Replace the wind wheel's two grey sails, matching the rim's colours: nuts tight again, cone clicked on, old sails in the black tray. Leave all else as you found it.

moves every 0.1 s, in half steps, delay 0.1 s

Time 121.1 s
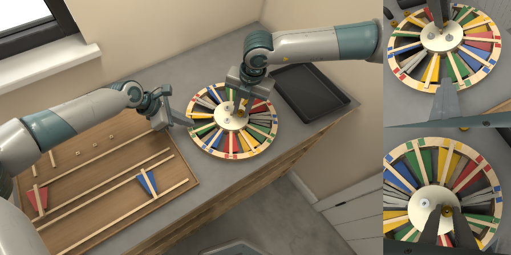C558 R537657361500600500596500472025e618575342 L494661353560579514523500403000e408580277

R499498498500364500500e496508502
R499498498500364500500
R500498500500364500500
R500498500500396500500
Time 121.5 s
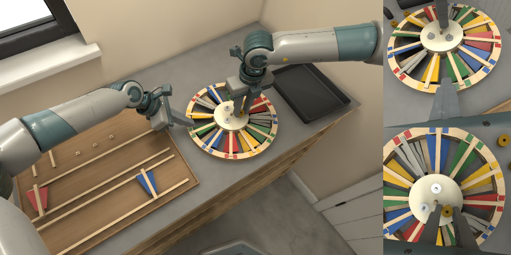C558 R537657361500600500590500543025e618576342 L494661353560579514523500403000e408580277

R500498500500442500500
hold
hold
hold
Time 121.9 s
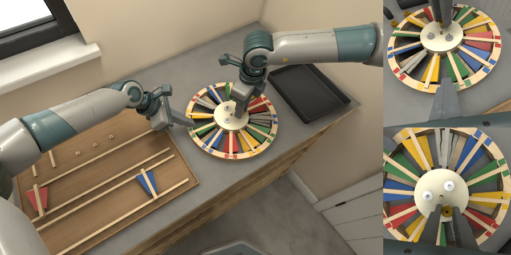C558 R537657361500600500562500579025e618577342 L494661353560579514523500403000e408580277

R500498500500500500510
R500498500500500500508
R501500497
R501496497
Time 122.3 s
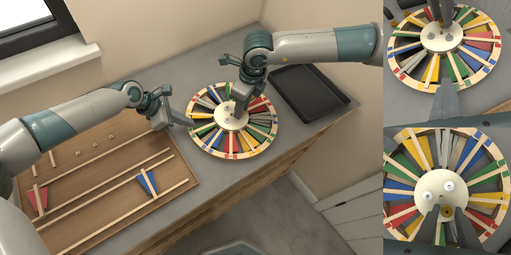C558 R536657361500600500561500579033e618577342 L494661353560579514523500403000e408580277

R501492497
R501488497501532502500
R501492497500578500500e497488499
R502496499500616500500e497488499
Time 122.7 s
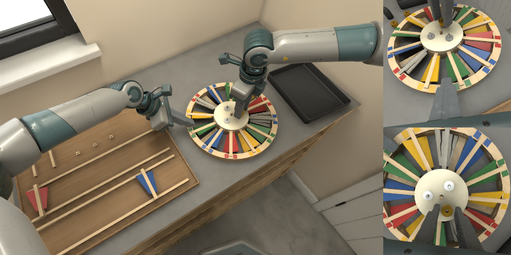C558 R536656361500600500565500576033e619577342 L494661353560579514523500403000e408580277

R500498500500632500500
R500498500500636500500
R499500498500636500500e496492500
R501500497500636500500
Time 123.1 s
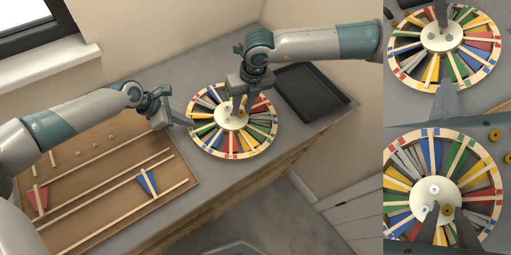C558 R536656361500600500599500512033e618575341 L494661353560579514523500403000e408580277

R502498499500636500500
R502498499501636502500
R500498500501636502500e497490499
R499500498500636500500
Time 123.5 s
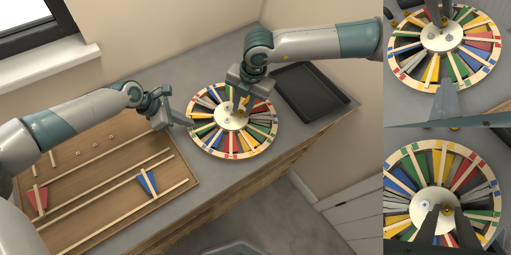C558 R537656361500600500576500435033e618573341 L494661353560579514523500403000e408580277

R499498498498636501500
R499498498500636500500e491488499
R502498499500636500500
R502500499500636500500
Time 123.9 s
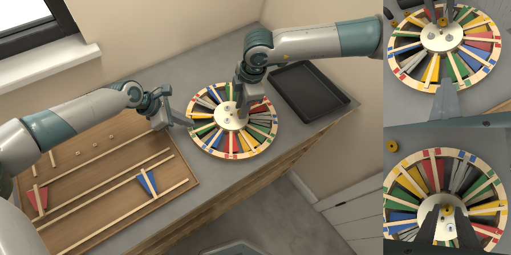C558 R536656361500600500493500400033e617570341 L494661353560579514523500403000e408580277

R502498499500636500500e493486499
R502500499500636500500
R499498498500636500500
R501498497500636500500
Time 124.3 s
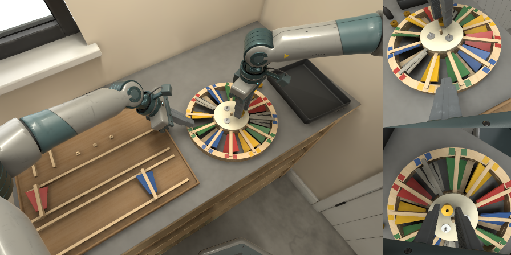C558 R537656361500600500428500430033e617568341 L494661353560579514523500403000e408580277

R499498498500638500500e490482498
R500498500500640500500
R500498500500642500500
R502498499500642500500
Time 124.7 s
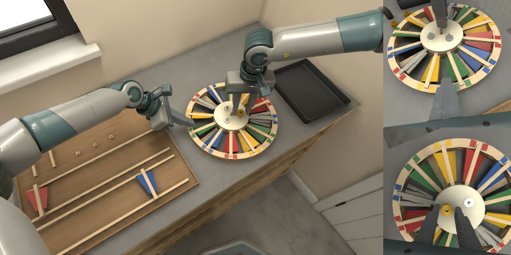C558 R536656361500600500402500518033e616564340 L494661353560579514523500403000e408580277

R501500497500642500500
R501500497500638500500e486480497
R499504498500604500500
R500506500
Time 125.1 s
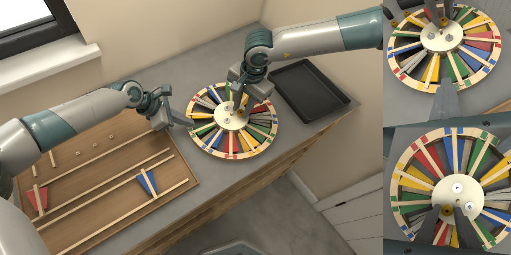C558 R536656361500600500441500580033e615562340 L494661353560579514523500403000e408580277

R502508499500520500500
R502504499500504500468
hold
hold
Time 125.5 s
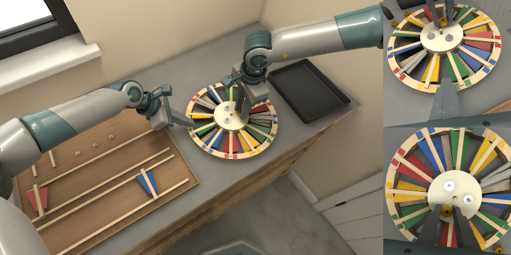C558 R536657361500600500463500593025e614561339 L494661353560579514523500403000e408580277

hold
R502500499500496500500
R502500499500460500500
R502500499500414500500
R500500500500376500500
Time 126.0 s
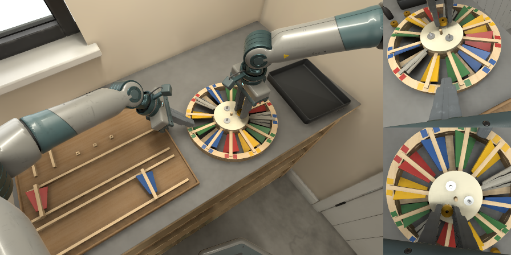C558 R536657361500600500444500583025e615562340 L494661353560579514523500403000e408580277

R500500500500362500500
R500500500500360500500e500520504
R500500500500362500500
R500500500500362500500
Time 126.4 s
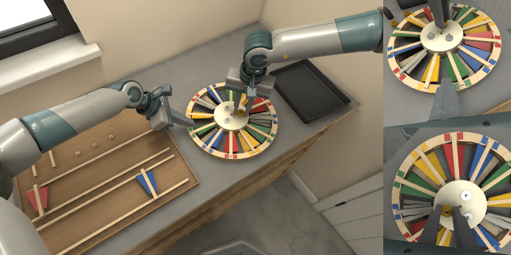C558 R537657361500600500403500523025e616565340 L494661353560579514523500403000e408580277

R500500500500364500500
R500500500500364500500
R500500500501364502500e503518503
R500500500501364502500
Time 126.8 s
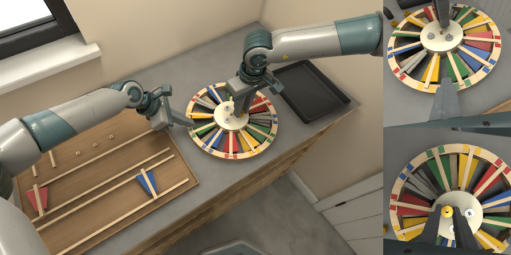C558 R537657361500600499417500444025e616568341 L494661353560579514523500403000e408580277

R500500500501364502500
R500500500501364502500e499514503
R499500498501364502500
R499500498500364500500
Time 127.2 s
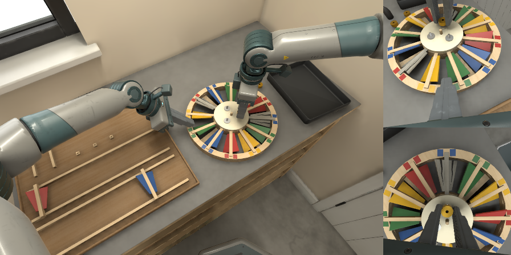C558 R537657361500600500486500401025e617570341 L494661353560579514523500403000e408580277

R499500498500364500500
R499500498500364500500
R499500498501364502500e501514502
R499500498500364500500
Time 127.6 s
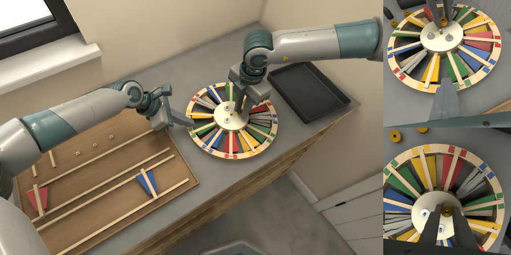C558 R537657361500600500563500423025e618573341 L494661353560579514523500403000e408580277

R499500498500364500500
R499500498500364500500
R499500498500364500500e503512501
R499500498500362500500
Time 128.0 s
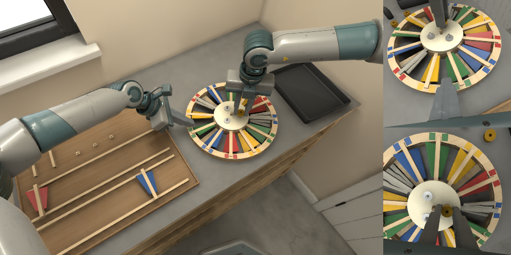C558 R537657361500600500600500494025e618575342 L494661353560579514523500403000e408580277

R499500498500362500500
R499500498500366500500e496510502
R501500497500402500500
R501500497500446500500
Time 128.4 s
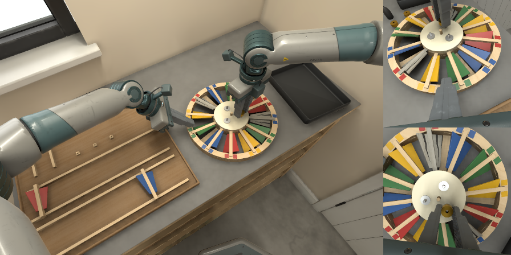C558 R537657361500600500568500574025e618576342 L494661353560579514523500403000e408580277

hold
hold
hold
R499500498500500500510
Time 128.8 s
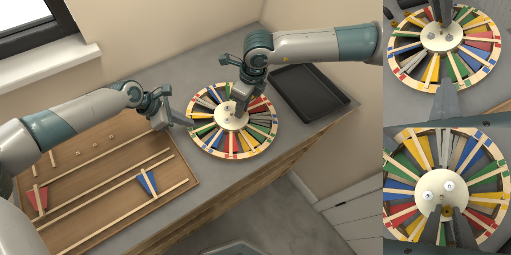C558 R537657361500600500561500579025e619576342 L494661353560579514523500403000e408580277

R499500498500500500508
hold
R502494499
R502490499500504500500
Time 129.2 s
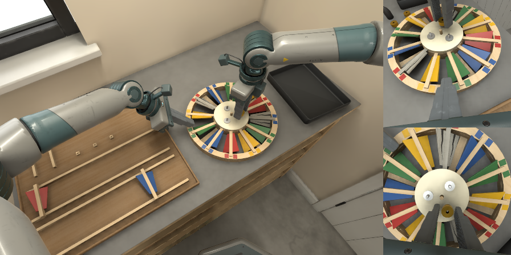C558 R536657361500600500561500579033e618576342 L494661353560579514523500403000e408580277

R502490499500538500500
R500494500500582500500
R500498500500618500500e496492500
R500498500500632500500
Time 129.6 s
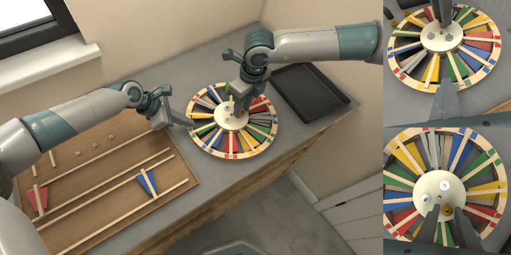C558 R537656361500600500582500558033e619576342 L494661353560579514523500403000e408580277

R500498500500636500500
R501498497500636500500
R501500497500636500500e496490500
R501500497501636502500
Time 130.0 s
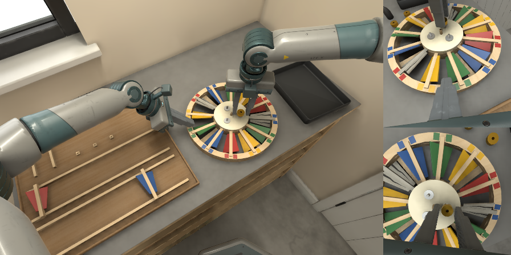C558 R536656361500600500598500479033e618574341 L494661353560579514523500403000e408580277

R500498500501636502500
R502498499500636500500e497492499
R502498499500636500500
R499498498500636500500e491486499
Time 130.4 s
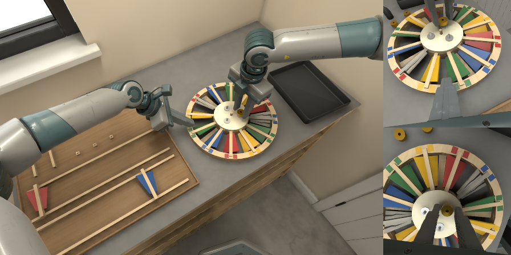C558 R537656361500600500541500409033e618571341 L494661353560579514523500403000e408580277

R499500498500636500500
R500498500500636500500
R502498499500636500500e493488499
R502498499500636500500
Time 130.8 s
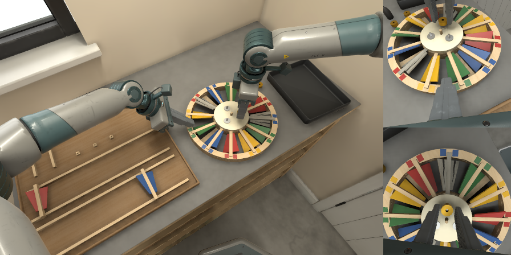C558 R536656361500600500470500405033e617570341 L494661353560579514523500403000e408580277

R501500497500636500500
R499500498500636500500e493486499
R502498499500636500500
R500498500500638500500
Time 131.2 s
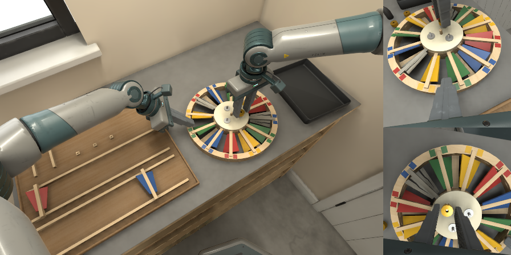C558 R536656361500600500405500467033e616566340 L494661353560579514523500403000e408580277

R501498497500640500500
R501500497500642500500e486480497
R499498498500642500500
R500498500500642500500
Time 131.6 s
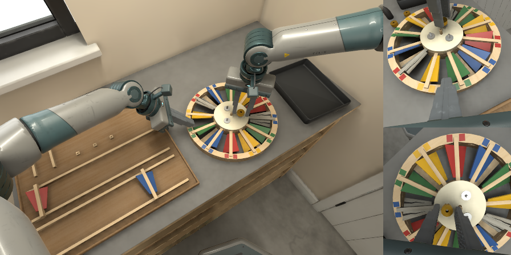C558 R536656361500600500414500550033e615562340 L494661353560579514523500403000e408580277

R500498500500636500500
R502502499500598500500
R502508499500552500500
R501508497500518500500
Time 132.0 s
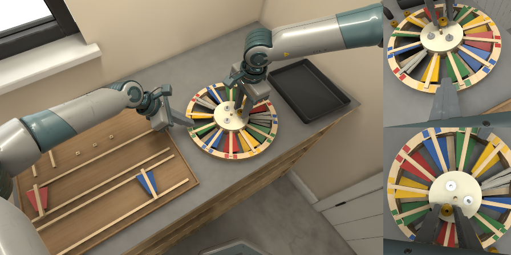C558 R537656361500600500459500591033e614560339 L494661353560579514523500403000e408580277

R501504497500504500468
R501500497
hold
hold
R500498500500494500500
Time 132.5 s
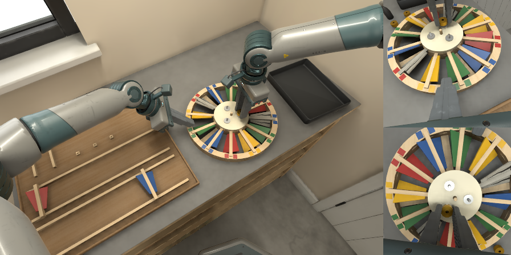C558 R537657361500600500463500593023e614560339 L494661353560579514523500403000e408580277

R500498500500456500500
R500498500500410500500
R502498499500374500500e500518504
R502498499500360500500
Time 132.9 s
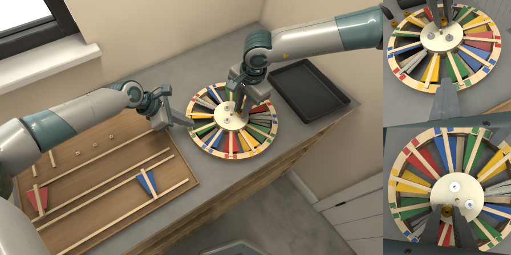C558 R537657361500600500435500576023e615562340 L494661353560579514523500403000e408580277

R500498500502358499500
R500498500502358499500
R500498500500360500500
R500498500500362500500e502520504
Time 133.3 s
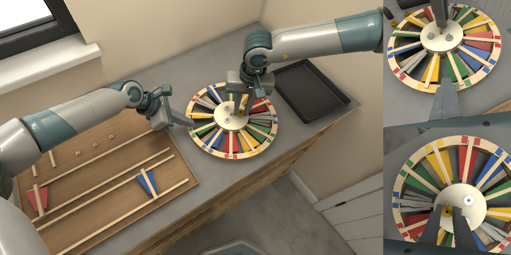C558 R537657361500600500400500499023e616565340 L494661353560579514523500403000e408580277

R500498500501362502500
R500498500501364502500
R500498500501364502500e503518503
R500498500500364500500
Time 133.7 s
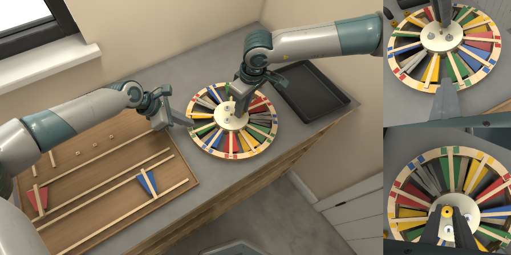C558 R537657361500600500434500425023e617568341 L494661353560579514523500403000e408580277

R499498498501364502500
R499498498501364502500e499514503
R499498498501364502500
R499498498500364500500
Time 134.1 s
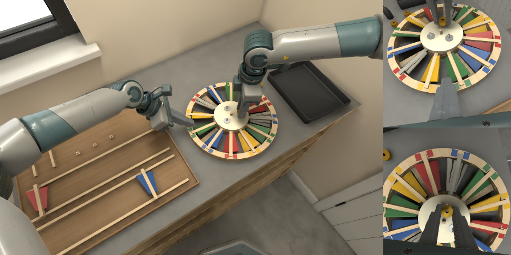C558 R537657361500600500510500401023e617571341 L494661353560579514523500403000e408580277

R499498498500364500500
R499498498500364500500e501514502
R499498498500364500500
R499498498500364500500
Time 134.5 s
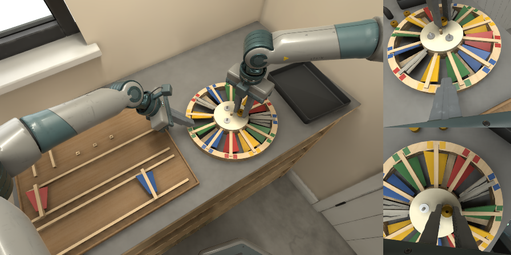C558 R537657361500600500586500449023e618573341 L494661353560579514523500403000e408580277

R499498498500364500500e503512501
R499498498500362500500
R499498498500362500500
R499498498500364500500e496508502
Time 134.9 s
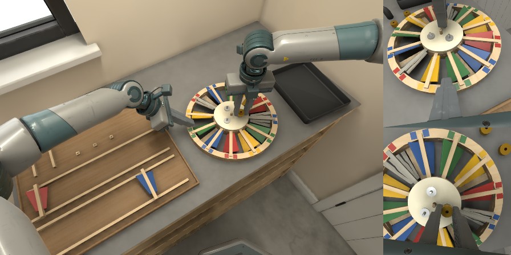C558 R536657361500600500595500530023e618575342 L494661353560579514523500403000e408580277

R502498499500372500500
R502494499500410500500
R502490499500454500500
hold
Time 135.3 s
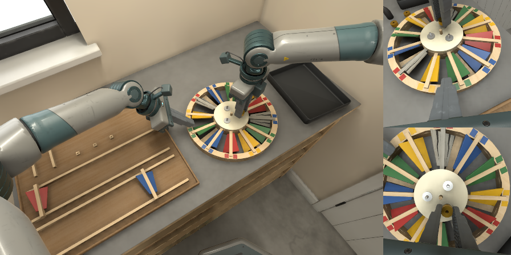C558 R537656361500600500564500577023e619576342 L494661353560579514523500403000e408580277

hold
hold
R499498498
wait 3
R502488499
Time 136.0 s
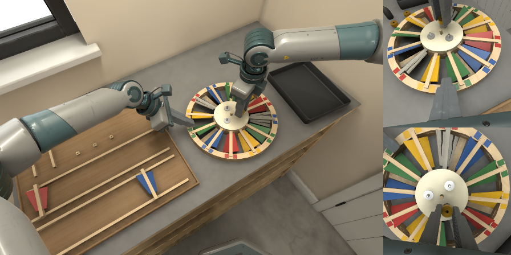C558 R536656361500600500561500579023e619575342 L494661353560579514523500403000e408580277

R504478498500502500500
R516466497500514500500
R533462495500534500500
R568470490500568500500
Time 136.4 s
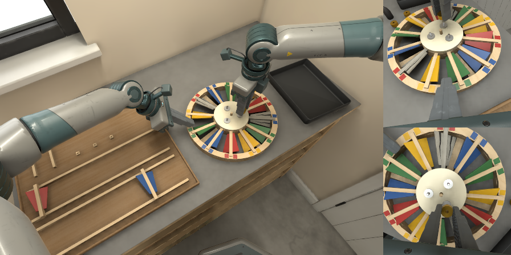C558 R538652361500600500565500576023e619574341 L494661353560579514523500403000e408580277

R600482485500600500500e593486473
R624492484498620501500e610488463
R630498483498628501500e614494457
R630502483497630499500e612498452
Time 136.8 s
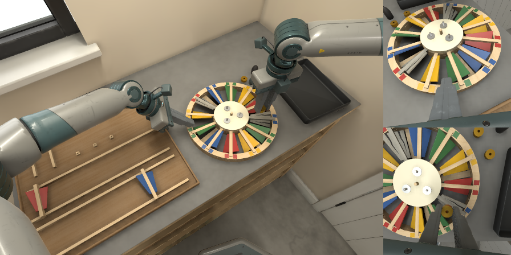C558 R555649359499600501597500526023e634571337 L494661353560579514523500403000e408580277

R625508481497628499500e604504449
R605528485499608498500
R580552487500582500500
R547572493499548498500
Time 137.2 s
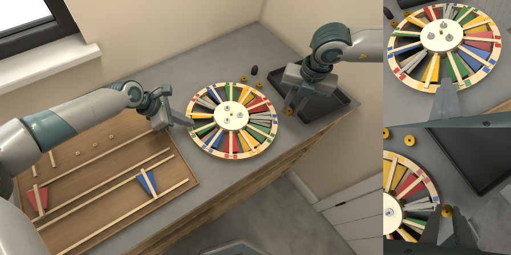C558 R576652356499600500589501455023e654571328 L494661353560579514523500403000e408580277

R520578496
R504572498500506500500
R499558498
R499534498
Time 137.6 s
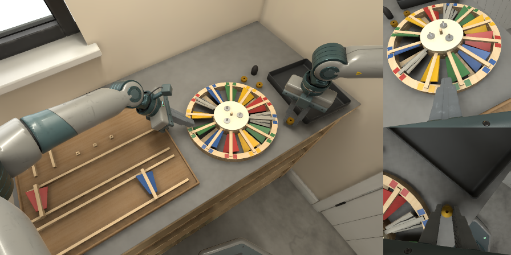C558 R580665356500600499582500442023e658578327 L494661353560579514523500403000e408580277

R499514498
hold
hold
R499502498500500500513
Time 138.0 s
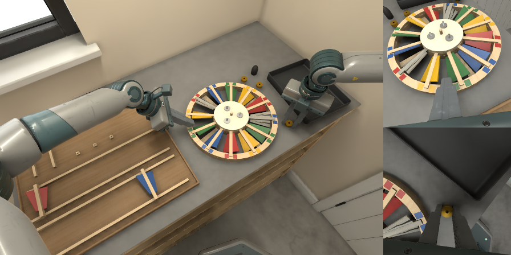C558 R580668356500600500582500442023e658580327 L494661353560579514523500403000e408580277

hold
hold
hold
R499484498 L503496497
R500464500e497476499 L503476497
